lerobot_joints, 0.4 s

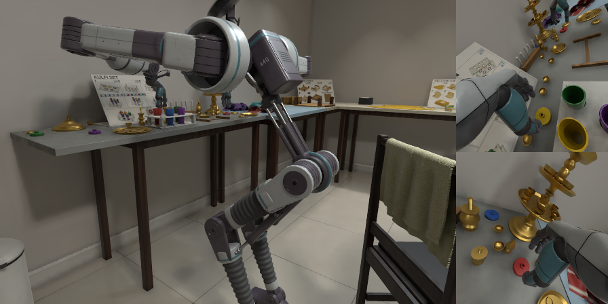R joints 141 85 -110 95 62 -61 53, 722 -693 891, 1 -1 -100, 83 -56 2, 60, tips 21 18 153, 34 98 154, 9 98 155. L joints 134 28 -103 103 80 -46 29, 739 -106 908, 0 -1 -100, -61 79 -1, 60, tips 21 -18 153, 34 -98 155, 9 -99 154. Torso joints 324. Base. Camera -550 932 1047, 60 -77 -24, -79 -61 0
{"right_j1.pos": 140.8, "right_j2.pos": 84.5, "right_j3.pos": -110.2, "right_j4.pos": 95.0, "right_j5.pos": 61.6, "right_j6.pos": -60.7, "right_j7.pos": 52.9, "right_grip.pos": 50, "right_thumb_x.pos": 21.1, "right_thumb_y.pos": 17.7, "right_thumb_z.pos": 153.1, "right_index_x.pos": 33.6, "right_index_y.pos": 97.9, "right_index_z.pos": 154.4, "right_middle_x.pos": 8.7, "right_middle_y.pos": 98.1, "right_middle_z.pos": 154.6, "left_j1.pos": 134.4, "left_j2.pos": 28.4, "left_j3.pos": -103.0, "left_j4.pos": 103.3, "left_j5.pos": 79.5, "left_j6.pos": -45.7, "left_j7.pos": 29.4, "left_grip.pos": 51, "left_thumb_x.pos": 21.5, "left_thumb_y.pos": -17.7, "left_thumb_z.pos": 152.9, "left_index_x.pos": 33.8, "left_index_y.pos": -98.1, "left_index_z.pos": 154.8, "left_middle_x.pos": 9.0, "left_middle_y.pos": -98.6, "left_middle_z.pos": 154.5, "t1.pos": 324.2, "forward.pos": 0.0, "left.pos": 0.0, "turn_left.pos": 0.0}

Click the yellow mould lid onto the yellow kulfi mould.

{"right_j1.pos": 140.7, "right_j2.pos": 84.5, "right_j3.pos": -110.2, "right_j4.pos": 94.9, "right_j5.pos": 61.7, "right_j6.pos": -60.6, "right_j7.pos": 52.9, "right_grip.pos": 51, "right_thumb_x.pos": 21.2, "right_thumb_y.pos": 17.4, "right_thumb_z.pos": 153.1, "right_index_x.pos": 33.6, "right_index_y.pos": 97.9, "right_index_z.pos": 154.4, "right_middle_x.pos": 8.7, "right_middle_y.pos": 98.1, "right_middle_z.pos": 154.5, "left_j1.pos": 133.4, "left_j2.pos": 28.2, "left_j3.pos": -103.3, "left_j4.pos": 103.2, "left_j5.pos": 77.4, "left_j6.pos": -45.1, "left_j7.pos": 30.2, "left_grip.pos": 51, "left_thumb_x.pos": 20.8, "left_thumb_y.pos": -17.4, "left_thumb_z.pos": 152.9, "left_index_x.pos": 33.8, "left_index_y.pos": -98.3, "left_index_z.pos": 154.8, "left_middle_x.pos": 8.5, "left_middle_y.pos": -98.1, "left_middle_z.pos": 154.4, "t1.pos": 324.2, "forward.pos": 0.0, "left.pos": 0.1, "turn_left.pos": 0.0}
